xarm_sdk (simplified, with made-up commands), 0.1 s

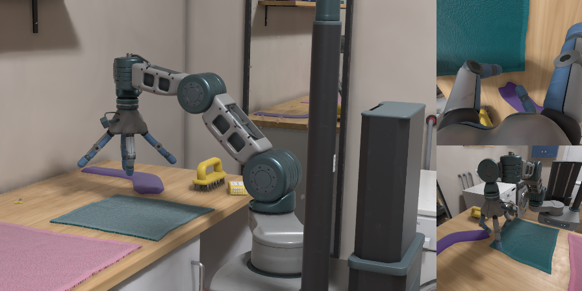R 588 -227 91, -1 0 -100, 63 -78 -1, 47, tips 0 -33 157, 124 0 138, 0 33 157, -124 0 138. Camera -420 1443 515, 40 -90 -18, -91 -41 2
arm.set_servo_cartesian([587.9, -226.9, 91.2, -179.6, 0.1, 39.0])
arm.set_gripper_position(248)
arm.move_thumb(0.0, -33.3, 156.9)
arm.move_index(123.9, 0.0, 138.3)
arm.move_middle(0.0, 32.5, 156.9)
arm.move_ring(-123.9, 0.0, 138.3)

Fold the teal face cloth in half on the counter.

arm.set_servo_cartesian([609.0, -213.3, 78.1, -180.1, 0.0, 23.5])
arm.set_gripper_position(255)
arm.move_thumb(0.0, -33.3, 156.5)
arm.move_index(123.9, 0.0, 138.8)
arm.move_middle(0.0, 33.4, 157.3)
arm.move_ring(-123.9, 0.0, 138.8)
